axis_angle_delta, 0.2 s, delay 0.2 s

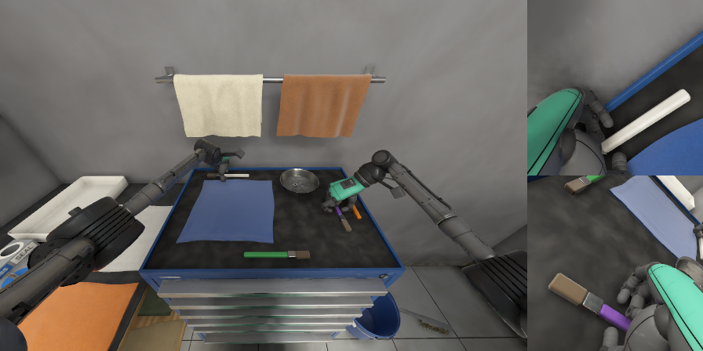R 506 -252 104, 0 0 -100, -7 100 0, 18, tips 17 24 106, 17 70 107, 6 43 75, -10 41 66, -21 39 59. L 702 163 110, 3 0 -100, -100 1 -3, 20, tips 17 -23 106, 17 -72 108, 6 -44 75, -10 -40 66, -21 -39 60. Base. Head 0 36. Camera 98 0 580, 79 0 -61, 0 -100 0

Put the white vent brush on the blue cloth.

right position: 0.2 0.0 -0.3; rotation: -0.72 0.64 -0.29 0.2; gripper: 1.9; thumb: 0.0 0.0 0.0; index: -0.1 0.2 0.1; middle: 0.0 0.0 0.0; ring: 0.0 0.0 0.0; little: 0.1 -0.1 0.1
left position: -0.1 0.0 -0.2; rotation: 0.48 -0.74 -0.47 0.5; gripper: 2.1; thumb: 0.0 0.0 0.0; index: 0.0 -0.2 -0.1; middle: 0.0 -0.1 0.0; ring: 0.0 0.0 0.0; little: 0.0 0.0 0.0
base: 0.0 0.0 0.0
head: -0.1 0.0
